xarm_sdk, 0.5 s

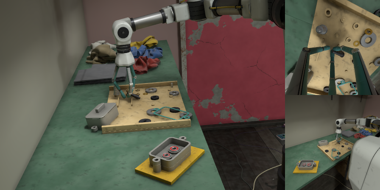R 652 -345 28, 0 0 -100, -100 6 0, 6, tips 0 -17 200, 7 4 197, -3 1 195. Base. Camera 443 1108 608, 9 -93 -37, -99 -7 -8
arm.set_servo_cartesian([651.6, -345.5, 28.0, -179.8, 0.2, -93.3])
arm.set_gripper_position(27)
arm.move_thumb(0.0, -16.6, 200.0)
arm.move_index(7.0, 3.7, 197.0)
arm.move_middle(-2.8, 0.9, 195.4)
base.move(0.0, 0.0, 0.0)

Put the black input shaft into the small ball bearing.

arm.set_servo_cartesian([642.3, -345.0, 40.3, -179.8, 0.2, -93.3])
arm.set_gripper_position(13)
arm.move_thumb(0.0, -16.5, 199.8)
arm.move_index(4.6, 3.2, 196.2)
arm.move_middle(-0.3, 0.6, 194.2)
base.move(0.1, 0.0, 0.0)
